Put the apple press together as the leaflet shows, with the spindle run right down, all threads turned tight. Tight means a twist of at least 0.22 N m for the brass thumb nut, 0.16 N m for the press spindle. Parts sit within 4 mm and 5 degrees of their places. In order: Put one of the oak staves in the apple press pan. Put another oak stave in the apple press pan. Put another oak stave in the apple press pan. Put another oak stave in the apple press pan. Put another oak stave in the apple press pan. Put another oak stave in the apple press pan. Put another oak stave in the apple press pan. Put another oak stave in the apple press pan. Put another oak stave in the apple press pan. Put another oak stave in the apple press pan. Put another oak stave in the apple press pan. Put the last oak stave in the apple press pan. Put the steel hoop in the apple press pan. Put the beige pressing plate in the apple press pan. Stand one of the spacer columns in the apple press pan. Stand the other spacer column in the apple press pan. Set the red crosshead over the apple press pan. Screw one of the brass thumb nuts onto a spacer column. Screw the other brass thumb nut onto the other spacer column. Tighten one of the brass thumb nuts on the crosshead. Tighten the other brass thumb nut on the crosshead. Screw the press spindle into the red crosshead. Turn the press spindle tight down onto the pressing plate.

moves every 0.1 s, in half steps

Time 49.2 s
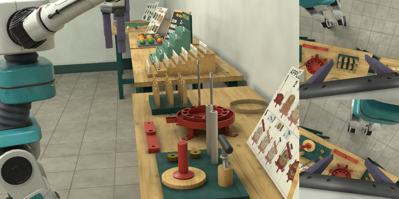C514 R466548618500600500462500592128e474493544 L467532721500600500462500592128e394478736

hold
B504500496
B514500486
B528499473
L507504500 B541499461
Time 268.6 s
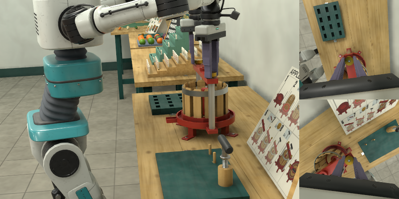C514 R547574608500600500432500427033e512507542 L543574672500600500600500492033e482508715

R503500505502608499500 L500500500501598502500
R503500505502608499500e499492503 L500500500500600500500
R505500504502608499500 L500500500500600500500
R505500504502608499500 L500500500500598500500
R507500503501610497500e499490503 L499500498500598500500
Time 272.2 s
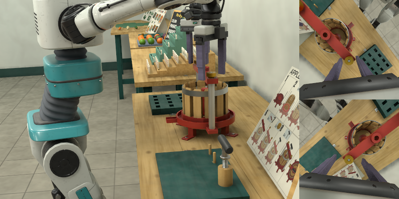C514 R548574608500600500570500571103e511500543 L543574672500600500413500550055e482513716

hold
hold
hold
hold
R500498500 L500498500
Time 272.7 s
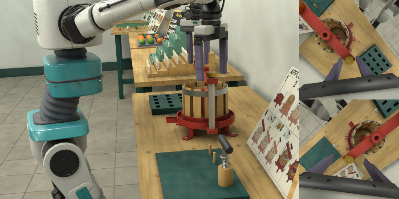C514 R548574608500600500570500571120e511500543 L543574672500600500413500550055e482513716

R500488500 L500486500
R501476497 L498472504
R499464481500496500500 L489462519
R499460462500490500500 L479460538500498500500
R497470445500486500500 L472470555500496500500
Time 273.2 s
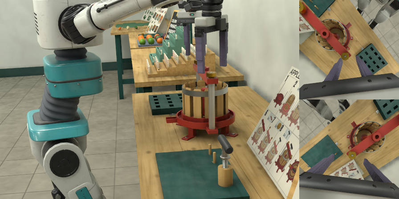C514 R547566602500600500566500575120e508498539 L540566678500600499413501549055e480509720

R496488428498482501500e468506449 L464486569501494502500
R496504414498478501500e460512440 L459494583501494502500
R497514406500476500500 L454494590500494500500
R497522401500474500500 L452494594500494500500
R495530402498474501500 L450494595501494502500
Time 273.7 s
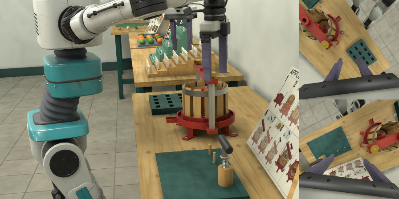C514 R546569577500600501548499588120e497504522 L528564702501600500410501544055e468509741

R496538404498474501500 L452494597499492503500e437496564
R496542404498474501500 L452494597499492503500
R496542404497474499500 L452494597501494502500
R497544406497474499500 L452494594501494502500
R497546408498474501500 L452494594501494502500
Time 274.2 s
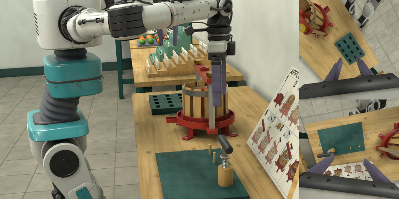C514 R545580553500600500526500596120e484516510 L516562726500600500408501538055e449510757

R497546408500474500500 L452496597500494500500
R497548408499474498500 L452496597500492500500
R495546410499476498500 L450494595501492502500
R497544416497478499500 L456494589501494502500
R498538425497480499500 L461496579501494502500
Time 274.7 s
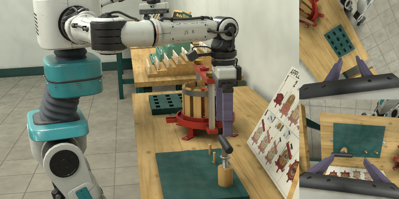C514 R544593528500600500503500600120e473523504 L503561752501600499405501533055e431513766

R499526448500484500500 L471498558
R498516468500490500500 L484498534
R500508486 L494498516
L498500504500498500500e496492501
L500500500
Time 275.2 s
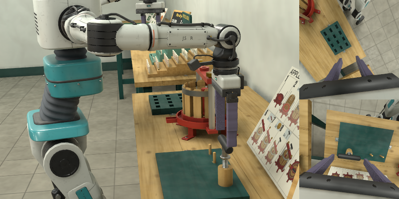C514 R544597520500600500495500600120e470523504 L499560761500600499405500530055e426513767

R500500500
R500502500
R500510500
R497522499
R497536499
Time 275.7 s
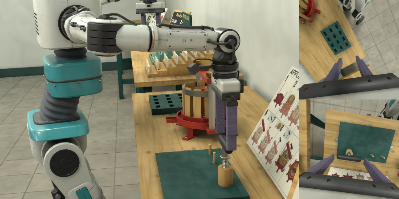C514 R543600520500600500495500600120e471523504 L499560761500600500405500530055e426512767

R497542499
R500536500
R500524500
R500512500
hold
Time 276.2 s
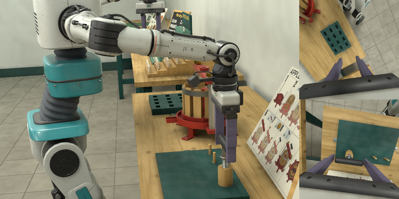C514 R543607520500600500495500600120e472523504 L499560761500600500405500530055e426512767

hold
R500498500500500500460
R500498500500500500460
R500500500500500500460
hold
R500500500500500500460
R500500500500500500490
R500498500500500500490
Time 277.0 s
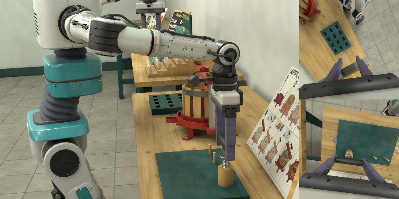C514 R543607520500600500495500600099e472523504 L499560761500600500405500530055e426512767

R500486500500500500490
R501470502
R501444502
R499422503500496500500
R497418524500480500500
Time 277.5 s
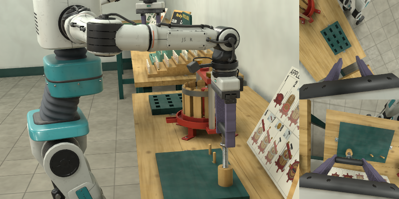C514 R543596520500600500493500600099e470523503 L499560761500600500405500530055e426512767

R494428549500464500500
R493440569498448501500
R491450580498438501500
R489452589501432502500
R488450594501428502500
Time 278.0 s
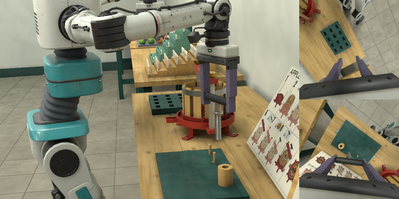C514 R541579539500600499445501584099e475521505 L499560761500600500405500530055e426512767

R489450596501428502500e538472521
R489450596502428499500e540464524
R489450596502428499500e542462527
R488450594501428502500e547460534
R488450594501426502500
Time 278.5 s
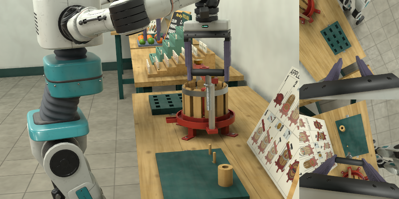C514 R538565566500600500404500528099e487511513 L499560761500600500405500530055e426512767

R489450596500426500500
R490452598500428500500
R493454598503428501500
R498456598503426501500e545458564
R500458598502426499500e543456572
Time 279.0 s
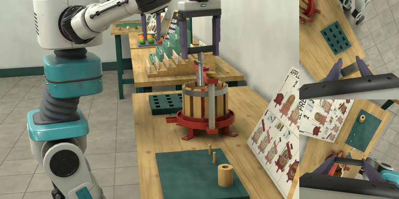C514 R536552593500600500409500457099e501499528 L499560761500600500405500530055e426513767

R504460600502426499500e542464578
R507464601502424499500e542472585
R514470601502424499500e538478590
R521478601500426500500e534484595
R526484593502432499500e528492592
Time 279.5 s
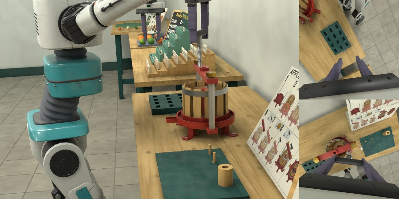C514 R539543621499600499461499408099e512492553 L499560761500600500405500530055e426512767

R528490585502440499500e520498585
R526498576502446499500e516502578
R524508566502452499500e512506564
R515520538501472497500
R506524513501490497500
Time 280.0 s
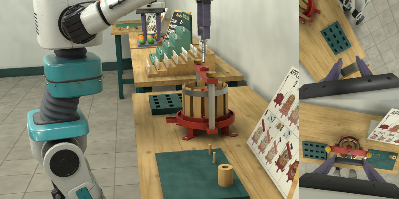C514 R545545640499600499507499400099e516493573 L499560762500600500405500530055e426512767

R503516501
hold
hold
hold
R499502498
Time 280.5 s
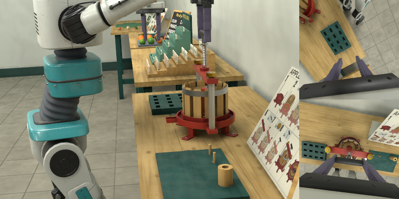C514 R546547640500600500508500400099e517494572 L499560761500600500405500530055e426512767

R496508498
R497512499
R500514500
R500522500
R500534500
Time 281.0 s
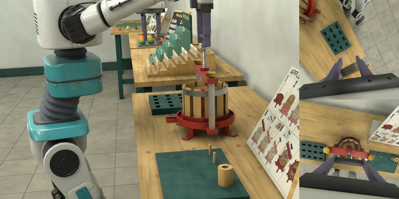C514 R545552640500600500508500400099e518496571 L499560761500600500405500530055e426512767

R500546500
R500550500
R499542498e504514495
R500528500e501504497
R498516501
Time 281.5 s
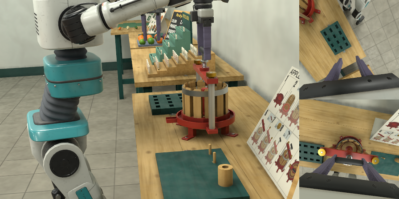C514 R545563640500600500508500400099e519500570 L499560761500600500405500530055e426513767

R498510501500508500500
R500506500500544500500
R501504502500582500500
R501504502500598500500e497488502
R502502503500602500500
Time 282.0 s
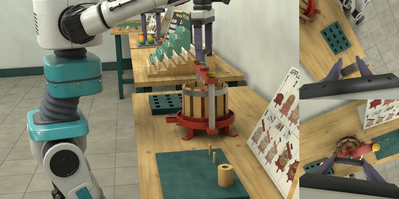C514 R545564640500600500448500414099e519499570 L499560761500600500405500530055e426513767

R502502503500602500500
R502502503500602500500e497490502
R502502503500602500500
R505502504500596500500e495486503
R505502504500560500500
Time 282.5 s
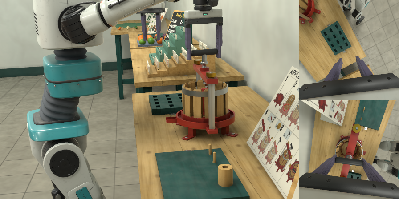C514 R545564640500600500401500489099e518496570 L499560761500600500405500530055e426513767

hold
hold
hold
R505502504500500500529
hold
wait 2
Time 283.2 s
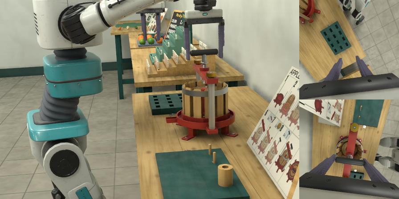C514 R546564640500600500400500493121e517496571 L499560761500600500405500530055e426513767

R501502502
hold
R492500481
R482500452
R461498437
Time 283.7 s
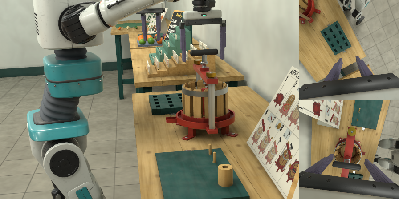C514 R543564634500600500400500493128e517496565 L499560761500600499405500530055e426513767

R431498440e479490425
R415500465e480486444
R413500500e489486483
R426500530e499486517
R441500549e506486542
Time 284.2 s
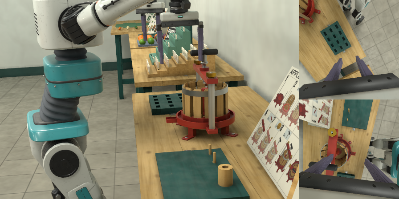C514 R523564630501600500400501493128e513493556 L499560761500600499405500530055e426513767

R463500560e510488558
R490502569e511494567
R518502567
R543502553
R560502530
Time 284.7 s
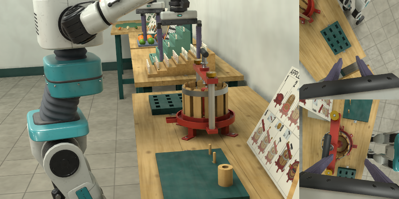C514 R525564648499600499400499493128e516492573 L499560761500600500405500530055e426513767

R570502504
R566502476
R552502451e500504460
R527500436e493498442
R498500432e488496431
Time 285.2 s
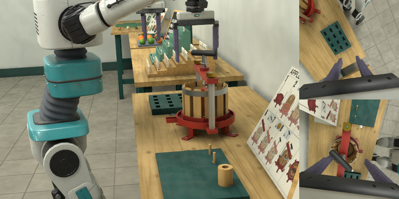C514 R538565637500600500400500492128e517495567 L499560761500600499405500530055e426513767

R471502438
R447500453
R435500478
R431500508
R441500534
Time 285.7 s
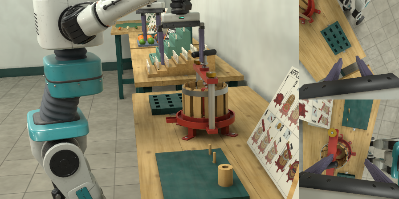C514 R522565631500600500400500493128e514494556 L499560761500600499405500530055e426513767

R458500556e507484553
R482502567e509488564
R512502569e510498565
R538502557e509506557
R558502536
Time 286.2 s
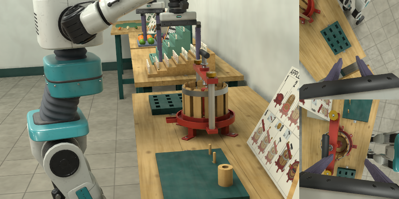C514 R524565647499600499400499493128e516492572 L499560761500600500405500530055e426513767

R567502511
R568500484
R555500456
R533502437e497504445
R505502432e490498435
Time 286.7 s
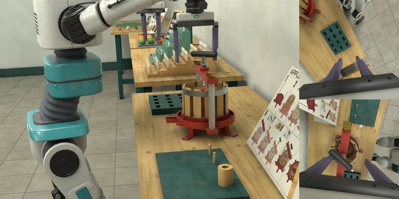C514 R538566638500600500400500492128e517495568 L499560761500600499405500530055e426513767

R479500435e486496432
R455500451e486496442
R438500472e487492463
R431502500e493490490
R435502529e501488523
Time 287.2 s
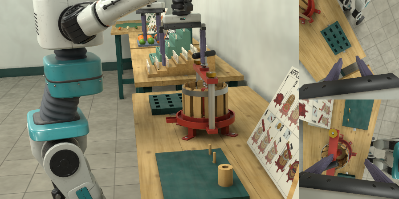C514 R523566631500600500400500493128e514494555 L499560761500600500405500530055e426512767

R452500551e507488546
R477500566e510492563
R505502569e511498567
R531502561e509504561
R552502542e508510541
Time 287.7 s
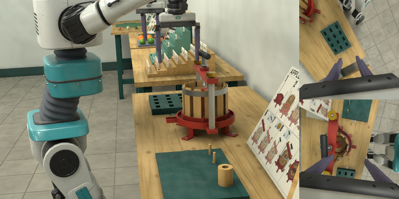C514 R523566647499600499400499493128e516492572 L499560761500600500405500530055e426513767

R567502518e506514520
R570502490e506516494
R559502463502500499500e502510470
R539500443
R514500431
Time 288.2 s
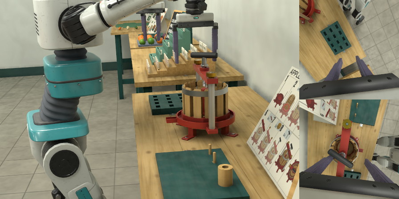C514 R538567639499600501400500492128e517495569 L499560761500600499405500530055e426513767

R485500433
R460500443
R442500467e486490457
R431502493e491484487
R433502523
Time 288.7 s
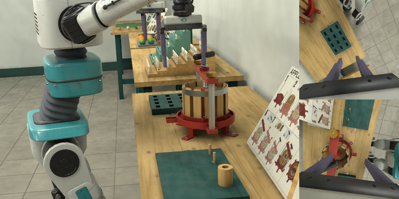C514 R524567630500600500400500493128e514494555 L499560761500600500405500530055e426512767

R447500547
R472500562
R498502569
R523502564
R548502550e506504549
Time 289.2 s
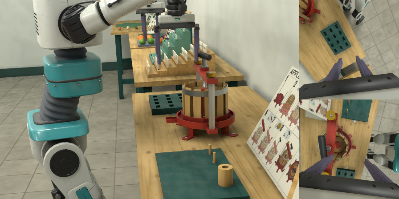C514 R523567646500600500400500493128e517493570 L499560761500600500405500530055e426512767

R561500527 L500500500
R563500504
R553502486
R537500480
R529500486
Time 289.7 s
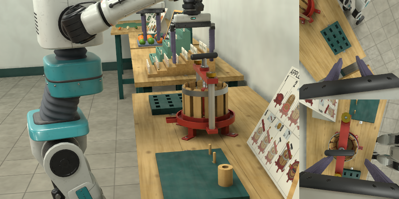C514 R536567646499600500400499493128e518496573 L499560761500600500405500530055e426512767

R533500500
R540500502
R540500495
R531500482
R515500468e496494476
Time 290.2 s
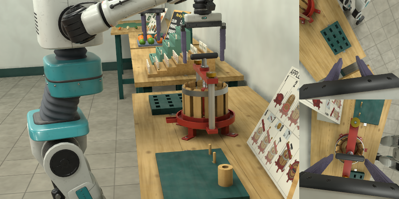C514 R545567643500600500400500493128e518498574 L499560761500600500405500530055e426512767

R505500471
R500500486
hold
hold
R500500500500500500460
R500500500500500500460
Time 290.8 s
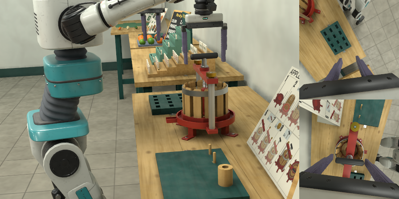C514 R546567640500600500400500493128e518497570 L499560761500600500405500530055e426513767

R500500500500500500460
hold
R500500500500500500460
R504500499500500500460
R504500499499508498490
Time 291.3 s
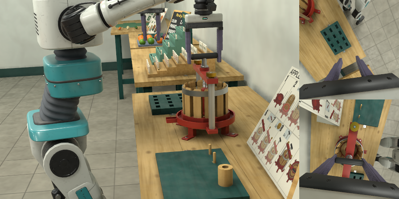C514 R545568640499600500400499493100e518497570 L499560761500600500405500530055e426513767

R504500499499546498490
R504500499500584500490
R504500499499602498500e494484502
R504500499499606498500
R503500501499606498500e492478506
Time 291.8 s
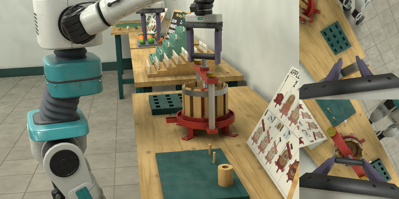C514 R545568640500600500428499569100e517495570 L499560761500600500405500530055e426513767

R503500501499606498500
R503500501499606498500
R503500501499600498500e493482507
R503500501499562498500
R503498501500522500500
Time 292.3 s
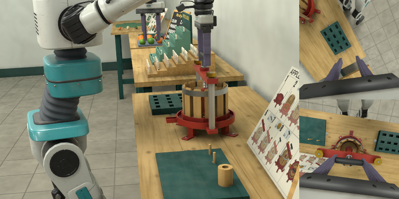C514 R545568640500600501495499600100e515490571 L499560761500600500405500530055e426513767

hold
hold
R503498501500506500522
hold
hold
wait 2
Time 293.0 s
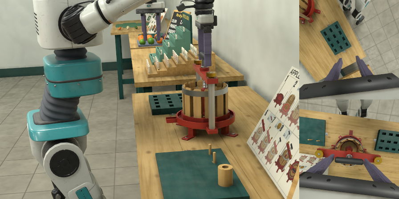C514 R546568640500600501497499600122e515490571 L499560761500600500405500530055e426513767

hold
R500494500
R500484500
R500464500
R500442500
R503436486e485472496
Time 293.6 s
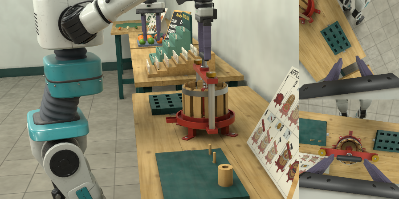C514 R546560640500600501498499600122e514488571 L499560761500600500405500530055e426513767

R506448462
R511462440
R512476427
R515484418
R517488410498498501500e483502435
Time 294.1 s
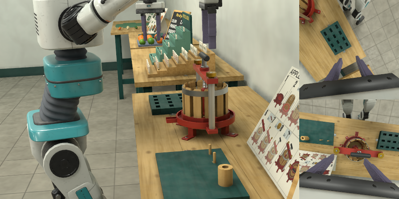C514 R549550623500600501498499600122e510485558 L499560761500600499405500530055e426513767

R517496402e480504434
R519504401e479514432
R519514401e480522434
R518518404e478524438
R516524405e478526442
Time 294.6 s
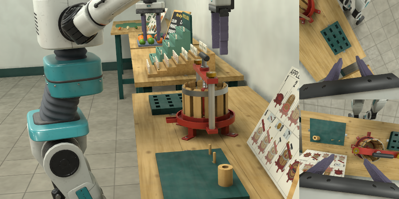C514 R553552596500600501497499600122e504490539 L499560761500600499405500530055e426513767

R518528404497498499500e479530447
R517528410e478528452
R513528419e478524459
R511522437
R508516458
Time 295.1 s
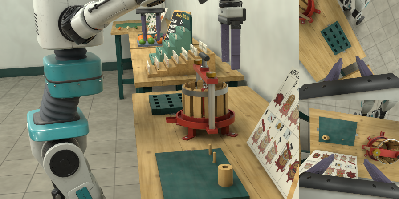C514 R557559573500600500495500600122e498497527 L499560761500600499405500530055e426513767

R504508478
hold
R500500500500500500500
hold
hold
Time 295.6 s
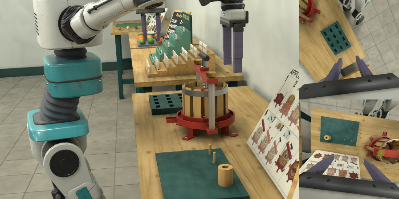C514 R558560570500600500496500600122e498498526 L499560761500600500405500530055e426513767

hold
hold
hold
hold
hold
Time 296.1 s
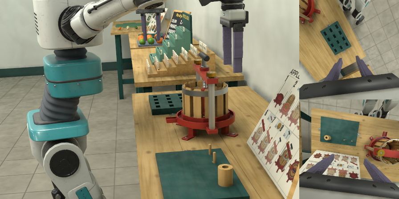C514 R558560570500600500496500600122e498498526 L499560761500600500405500530055e426513767

done
